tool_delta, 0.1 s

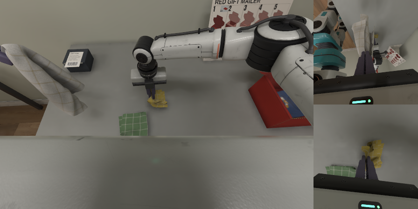R -23 513 319, 4 100 1, 100 -4 6, 5. L -330 196 225, 71 71 4, -6 0 100, 2. Base. Head 0 62. Camera 566, 0 88 47, 100 0 0

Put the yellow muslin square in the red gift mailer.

R499507486499500500502 L500500500500500500498 B500500500 E499500
